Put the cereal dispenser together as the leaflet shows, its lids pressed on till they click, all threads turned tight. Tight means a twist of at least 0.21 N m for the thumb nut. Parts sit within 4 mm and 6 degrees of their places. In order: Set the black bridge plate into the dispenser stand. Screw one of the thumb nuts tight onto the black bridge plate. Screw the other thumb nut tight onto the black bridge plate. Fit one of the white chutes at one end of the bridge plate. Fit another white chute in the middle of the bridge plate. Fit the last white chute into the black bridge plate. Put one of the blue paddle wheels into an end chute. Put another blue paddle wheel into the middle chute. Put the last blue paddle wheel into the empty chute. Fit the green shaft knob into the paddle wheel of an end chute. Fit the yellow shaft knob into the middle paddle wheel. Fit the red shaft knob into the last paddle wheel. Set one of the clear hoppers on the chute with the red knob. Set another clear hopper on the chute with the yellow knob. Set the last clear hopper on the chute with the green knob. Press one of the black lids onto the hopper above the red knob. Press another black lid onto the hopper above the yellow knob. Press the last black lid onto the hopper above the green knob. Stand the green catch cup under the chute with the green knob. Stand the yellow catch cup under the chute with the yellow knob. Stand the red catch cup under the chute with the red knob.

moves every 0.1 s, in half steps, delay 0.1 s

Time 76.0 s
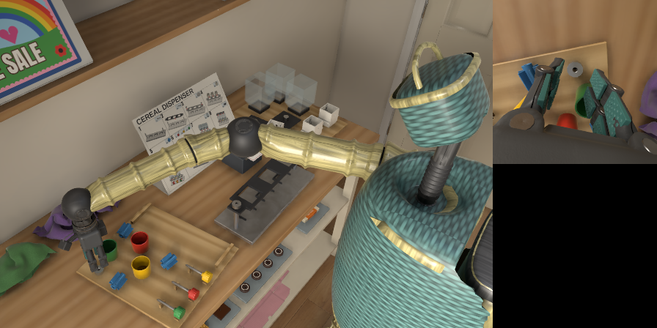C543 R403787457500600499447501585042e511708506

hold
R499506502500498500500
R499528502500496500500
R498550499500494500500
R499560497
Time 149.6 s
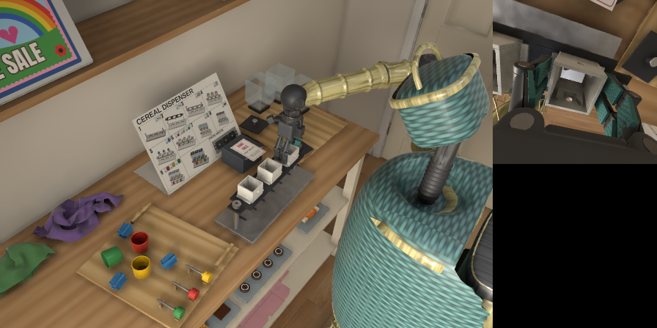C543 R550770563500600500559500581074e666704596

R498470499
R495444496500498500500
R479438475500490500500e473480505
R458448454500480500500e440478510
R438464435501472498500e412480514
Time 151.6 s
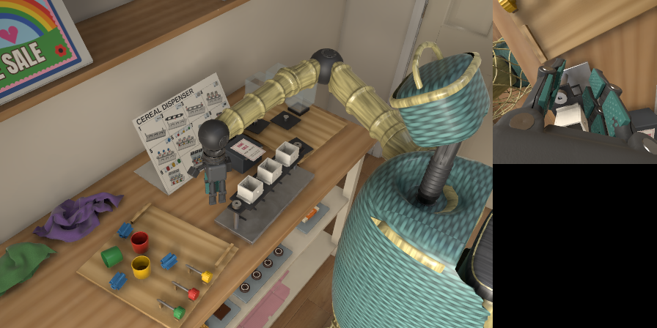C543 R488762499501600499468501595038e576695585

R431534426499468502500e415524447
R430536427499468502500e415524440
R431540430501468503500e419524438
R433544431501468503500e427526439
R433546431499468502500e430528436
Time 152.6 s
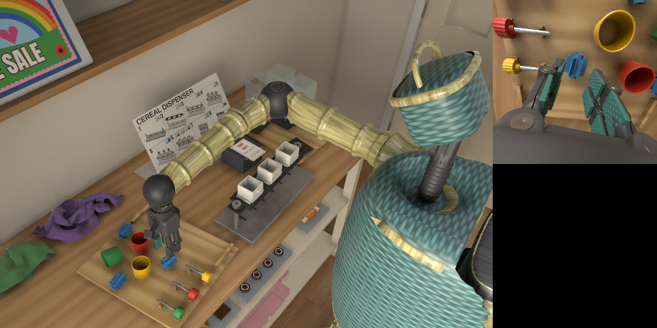C543 R455782465501600499424502564038e536708554

hold
hold
hold
R501498503
R503512504502500501500
R504536502
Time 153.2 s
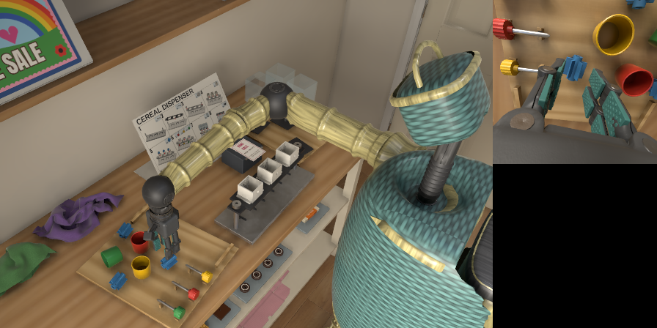C543 R455782465500600499423501564038e536708553

R502550501503500499500
R500550500
R500536500
R503516499
hold
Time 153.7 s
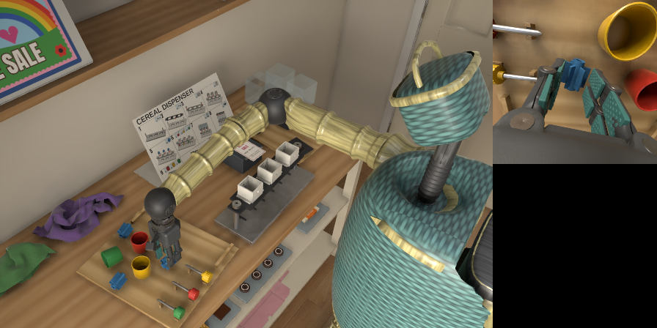C543 R455793465501600500423501564038e535713552

hold
R498500499499500502462
hold
R500500500500500500500
hold
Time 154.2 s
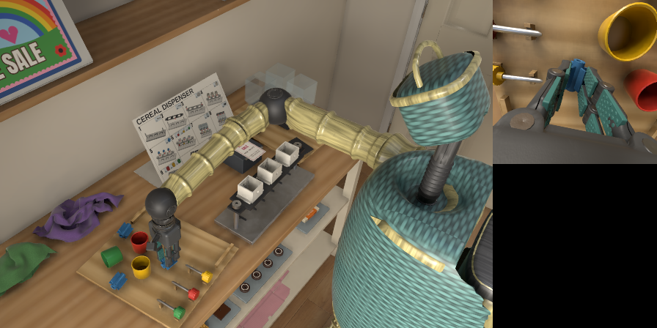C543 R455793465500600500423500564022e535713553

hold
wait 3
R504498502
hold
hold
hold
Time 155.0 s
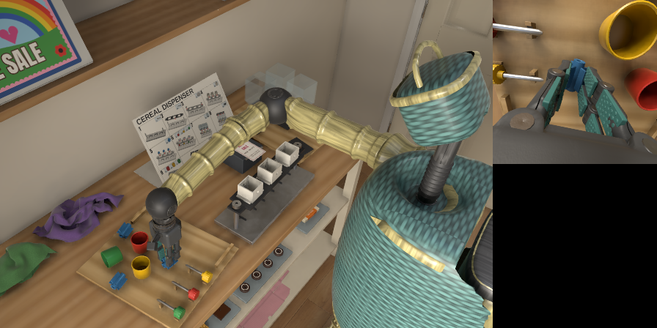C543 R456793466500600500423500564022e536713553

R505470503500506500500e506492507
R513438510500512500500
R528420529500520500500
R543418545500528500500
R553424556501530498500
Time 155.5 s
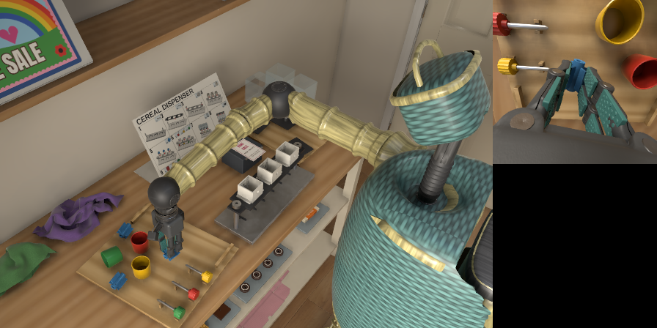C543 R459782468500600500429500571022e539708557

R560432561499530497500
R564436566499532497500e569468559
R567440569501532498500e576474560
R570448573501532498500
R570450573501532498500
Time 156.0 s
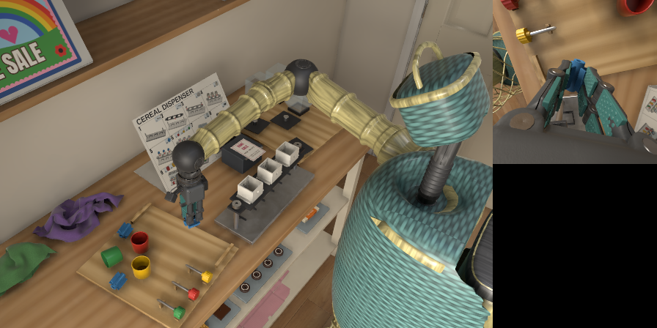C543 R475764485500600500452500588022e557697573

R572456573499532497500
R572460573499530497500e593480550
R574462577501530498500e599484549
R574468577501532498500e598486541
R574472577501532498500e605488540
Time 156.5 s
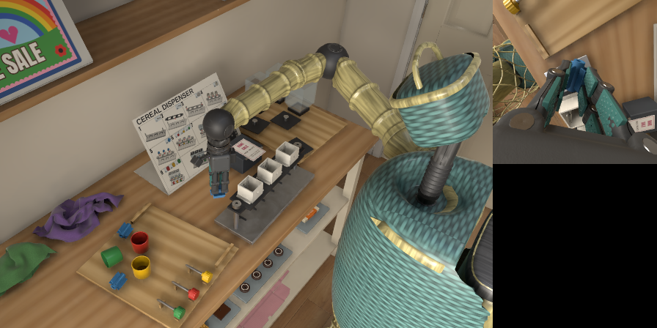C543 R494752505499600500480500598022e583690587

R576476578501532498500e606492534
R577478580501532498500e613498533
R577482580499532497500
R577488580499530497500
R580492579501530498500
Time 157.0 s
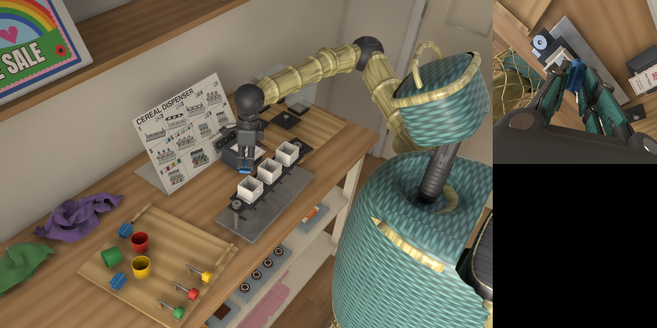C543 R515745525499600499509501600022e613689596

R579496581501532498500e617512511
R578500579501532498500e614524507
R577508580501532498500
R576514578501532498500
R574524577501532498500
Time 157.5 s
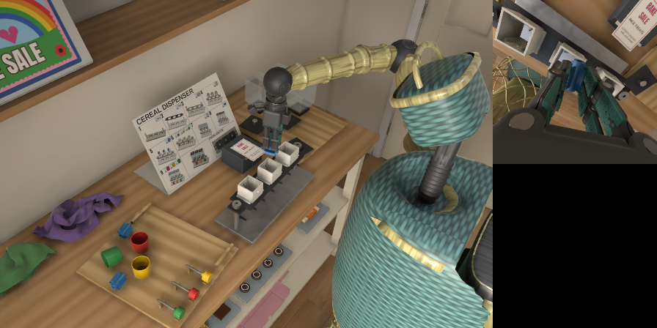C543 R536745547500600499538501593022e645693598

R569534570501528498500
R548542549501522498500
R526544525501514498500
R507530508
R500510500
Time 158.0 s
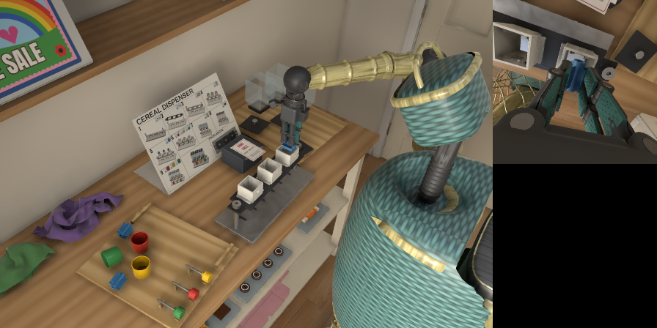C543 R551754562500600499558500582022e667699596

hold
hold
hold
hold
R496498498
hold
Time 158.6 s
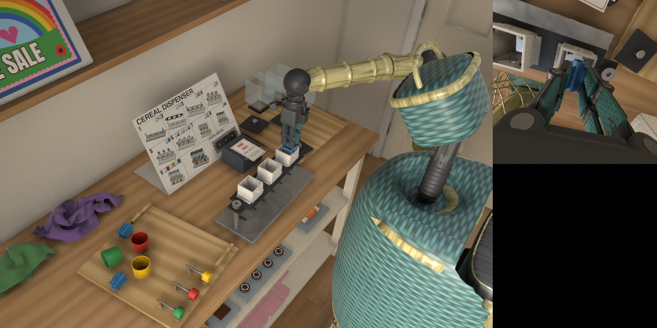C543 R551756563501600499558500581022e667699596

hold
R498500499
hold
R501500498
R500502500500502500500
R496506500499502502500e502510501
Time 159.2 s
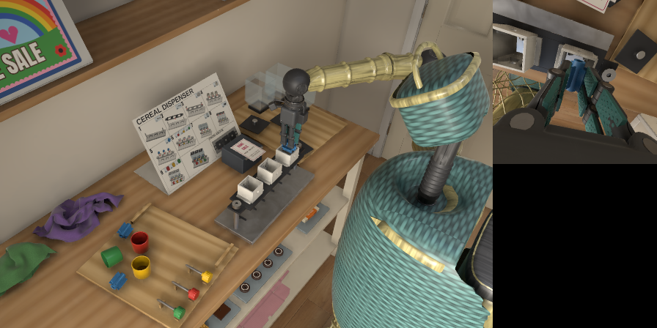C543 R551756562501600499558500581022e667699596

R496508500
R498508499501500503500
R499506497
hold
hold
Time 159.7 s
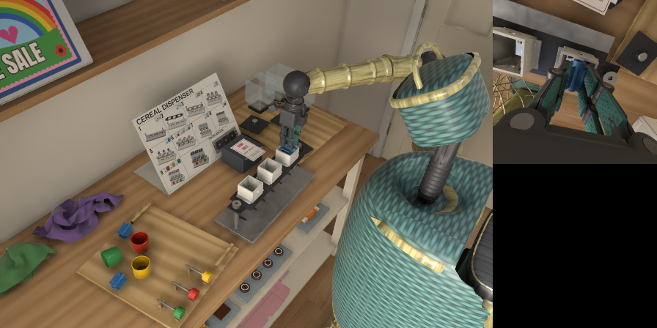C543 R550758563499600499559501581022e667701596

hold
R500510500
R500522500
R498524499
R498518499
hold
